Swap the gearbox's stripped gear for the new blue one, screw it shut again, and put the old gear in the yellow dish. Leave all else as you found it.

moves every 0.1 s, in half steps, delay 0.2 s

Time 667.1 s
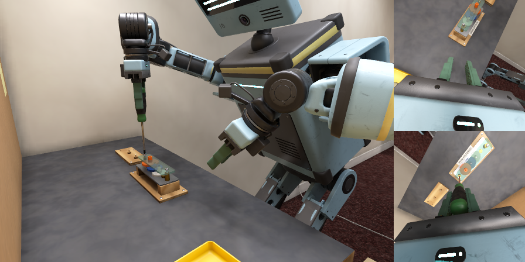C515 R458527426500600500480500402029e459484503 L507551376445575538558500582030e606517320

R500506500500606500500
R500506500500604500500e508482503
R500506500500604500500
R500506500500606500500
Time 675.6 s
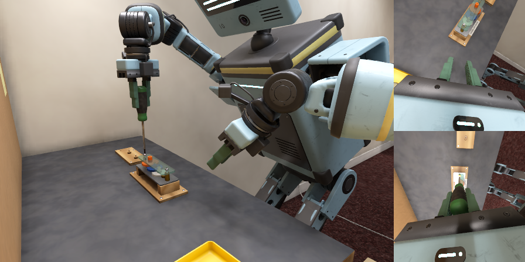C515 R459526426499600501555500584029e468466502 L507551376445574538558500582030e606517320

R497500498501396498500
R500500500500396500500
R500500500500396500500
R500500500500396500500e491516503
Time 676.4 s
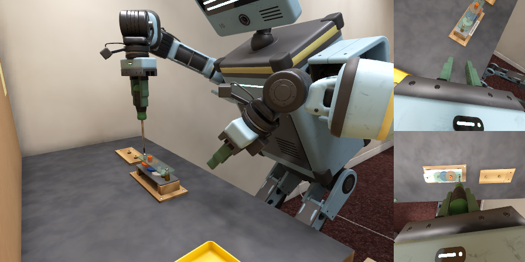C515 R458526426499600500422500562029e462476503 L507551376445575538558500582030e606517320

R502500501500396500500
R502498501500396500500
R498500499501396498500
R498500499501396498500e496514495
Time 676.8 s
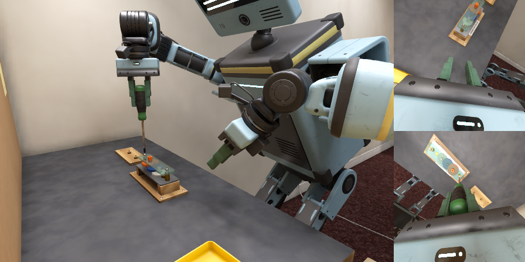C515 R459526426500600499401499488029e460480503 L507551376446575538558500582030e606517320

R500500500500396500500
R500498500500396500500
R502500501500396500500
R502502501500396500500
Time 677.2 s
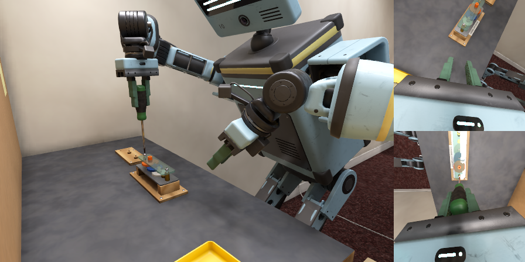C515 R458526426501600500448500415029e459485502 L507551376446575538558500582030e606517320

R500500500500396500500e498508496
R500500500500394500500
R500498500500394500500
R503500499502396501500e502496497
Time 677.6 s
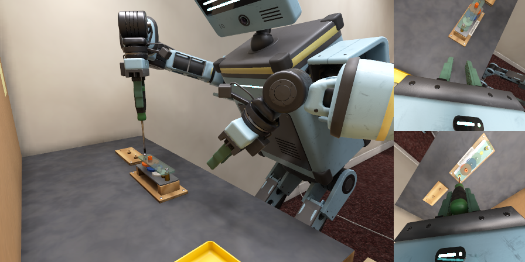C515 R458526426501600500525500403029e458488501 L507551376445575538558500582030e606517320

R501500498502404501500
R500498500500440500500e502494501
R499500502
R499500502500496500500
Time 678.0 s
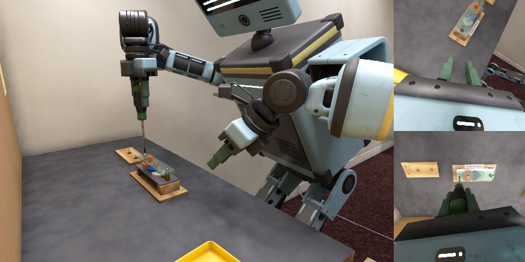C515 R459526426500600501577501436029e458488501 L507551376446575538558500582030e606517320

hold
hold
R501508498
R501516498500508500500
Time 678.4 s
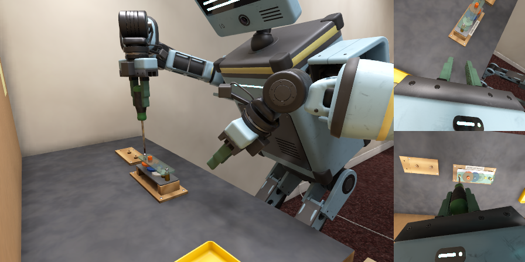C515 R458526426500600501580500440029e458487501 L507551376446575538558500582030e606517320

R498512499500544500500
R499508502498584499500
R500508500500602500500
R500508500500604500500e504486505
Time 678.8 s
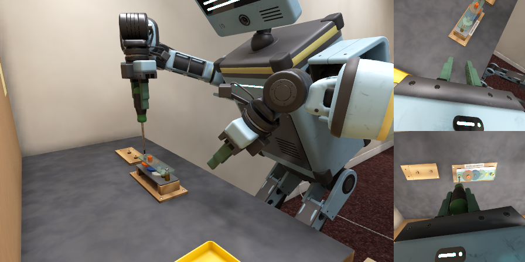C515 R459527426500600501556500417029e458487502 L507551376445574538558500582030e606517320

R500506500500606500500e505482503
R500506500500606500500
R498506499501606498500e507482504
R498506499501606498500
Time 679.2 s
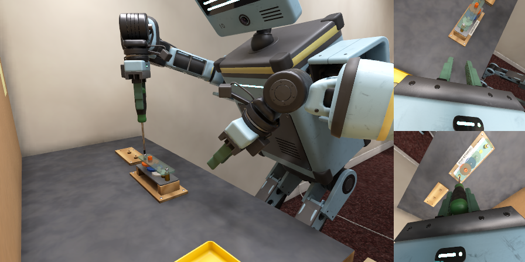C515 R459527426500600500480500402029e459484502 L507551376445575538558500582030e606517320

R500506500500606500500
R500506500500606500500
R500506500500606500500e508480503
R500506500500606500500
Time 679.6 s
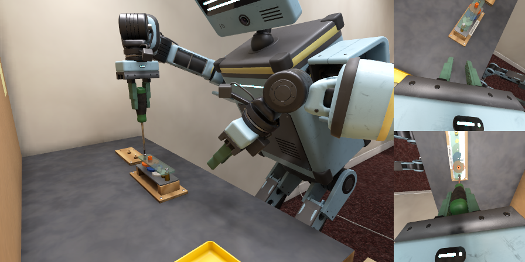C515 R458527426500600499416500446029e460480503 L507551376446575538558500582030e606517320

R500506500500606500500
R501506498500606500500e512478501
R501506498500604500500
R501506498500606500500
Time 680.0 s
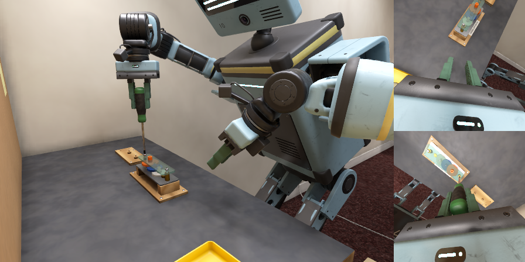C515 R458527426499600499403499523029e463475503 L507551376446575538558500582030e606517320

R499506502498606499500e512478501
R500506500498606499500
R501506498500606500500
R501506498500604500500e518474495
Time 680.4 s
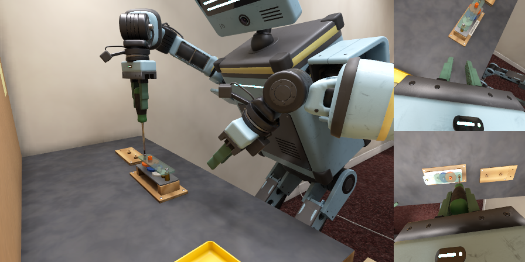C515 R458527426499600500449500586029e465470503 L507551376445575538558500582030e606517320

R500506500498604499500
R500506500498606499500
R501506498500604500500
R501506498500598500500
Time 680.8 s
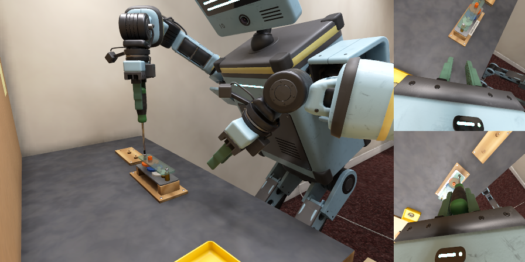C515 R458527426499600501525500597029e469464502 L507551376446575538558500582030e606517320

R500506500498562499500
R500506500498524499500
hold
hold
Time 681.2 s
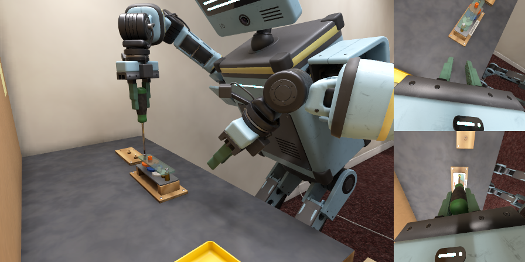C515 R458527426499600501566500575029e472462501 L507551376446575538558500582030e606517320

R500498500e494506501
R501490498500492500500e488514507
R501488498500456500500e469540511
R500494500500416500500e466548511
